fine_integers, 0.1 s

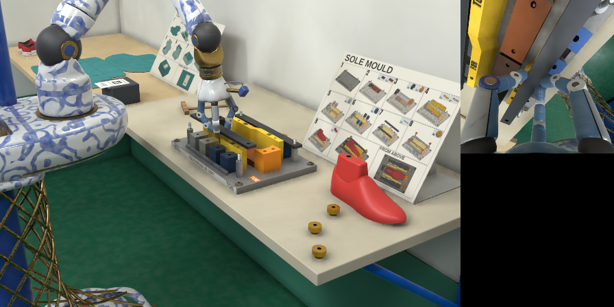R 401 -207 925, 11 0 -99, -99 -1 -11, 19, tips 0 -26 147, 8 10 142, -7 10 141. Base. Camera -334 -1479 1487, 48 78 -40, 85 -52 -1
40063,-20652,92452,-21681,21560,-1202,1857,0,-2636,14651,840,1002,14164,-723,1009,14128,0,0,0

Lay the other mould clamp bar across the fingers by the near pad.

38671,-20822,92428,-21681,21737,-1232,367,0,-1033,13999,458,202,13788,-320,200,13721,0,4,0
